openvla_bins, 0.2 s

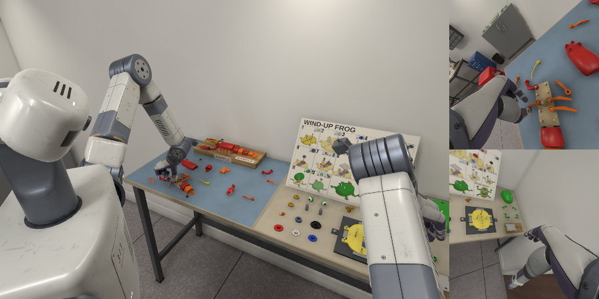R 327 165 503, 3 88 48, 96 -17 24, 96, tips 15 -12 123, 21 106 124, 4 106 125, -13 107 122, -28 104 102. L -241 134 1141, 3 88 48, 84 23 -48, 3, tips 15 -34 125, 16 -60 126, 6 -44 74, -10 -40 66, -22 -40 58. Base. Camera 685, -3 -88 -48

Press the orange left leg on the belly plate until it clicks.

128 128 128 128 128 128 255 128 128 128 128 128 128 128 128 128 128 128 128 128 128 128 131 124 127 131 129 126 15 128 128 128 128 128 128 128 128 128 128 128 128 129 128 129 128 128 128
